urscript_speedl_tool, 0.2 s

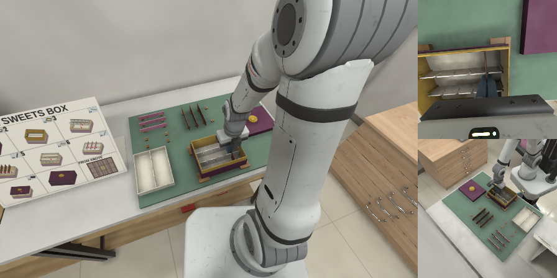R 84 608 396, 0 100 0, 94 0 34, 1. Camera 652, 0 80 59, 100 0 0

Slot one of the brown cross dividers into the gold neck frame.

speedl(in_tool([0.000, 0.000, 0.000, 0.00, 0.00, 0.00]), a=5)
rq_move(220)
